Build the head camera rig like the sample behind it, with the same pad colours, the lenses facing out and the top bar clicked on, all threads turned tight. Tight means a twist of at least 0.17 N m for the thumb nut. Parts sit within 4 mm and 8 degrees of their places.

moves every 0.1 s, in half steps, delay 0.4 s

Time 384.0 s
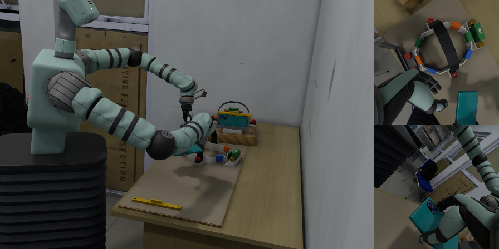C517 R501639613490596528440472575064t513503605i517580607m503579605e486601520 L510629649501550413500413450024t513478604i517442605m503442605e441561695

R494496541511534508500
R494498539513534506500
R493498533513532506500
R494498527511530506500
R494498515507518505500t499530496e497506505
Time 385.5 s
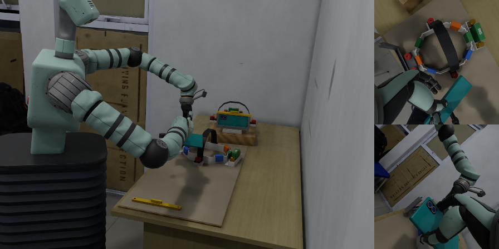C517 R499635635500586551498449586064t512503604i517580607m503579605e482608522 L510629649501550413500413450024t513478604i517442605m503442605e441561695

L498512474
L496510474
L496510476
L497508480
L498506486
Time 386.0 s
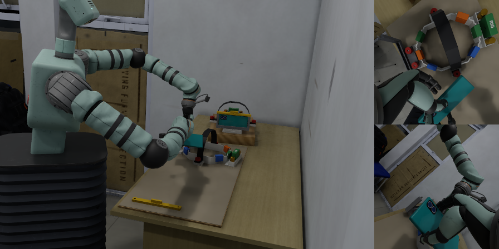C517 R500635635500586551498449586064t512503604i517580607m503579605e482608522 L510632645500552415514416448024t513478604i517442605m503442605e445561691

hold
hold
hold
Lt500496500i500504500m500504500
hold
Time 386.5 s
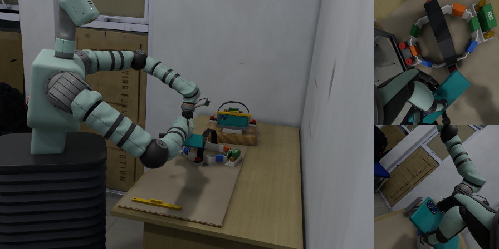C517 R499635635500586551498449586064t512503604i517580607m503579605e482608522 L510635640500553415514416448024t513478604i517442605m503442605e447563689

Rt501529497m501486499 Li500505500m500505500
Lt500497500i500505500m500505500
Lt500497500i500505500m500505500
Lt499497500i500505500m500505500
Lt499497500i500505500m500505500
Lt500496500i500505500m500505500
Lt500501500i500505500m500503500
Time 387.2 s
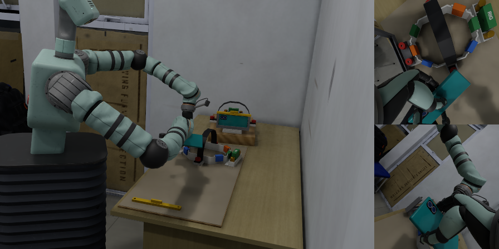C517 R499635635500586551498449586064t512503604i518580607m504579605e482608522 L510635640500553415514416448014t513474604i517447605m503448605e447563689

Lt500497499i500502499m500501499
Rt502530496i499486501 Lt501491497i500505497m501502498
Lt502484495i500507497m501504498
Li499508497
Li499509496m500505498
